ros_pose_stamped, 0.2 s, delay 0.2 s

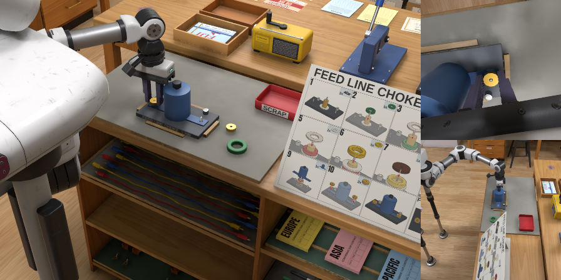R 730 174 51, 1 0 -100, -20 98 0, 25. Base. Camera -223 -704 929, 64 46 -62, 59 -80 2
pose: {position: {x: 0.7297, y: 0.1737, z: 0.0505}, orientation: {x: -0.099, y: 0.995, z: -0.001, w: 0.003}}
gripper: {position: 0.0252}
base: {forward: 0.0000, left: 0.0000, turn_left: 0.000}

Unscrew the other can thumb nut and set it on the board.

pose: {position: {x: 0.7300, y: 0.1744, z: 0.0495}, orientation: {x: -0.341, y: 0.940, z: -0.001, w: 0.003}}
gripper: {position: 0.0153}
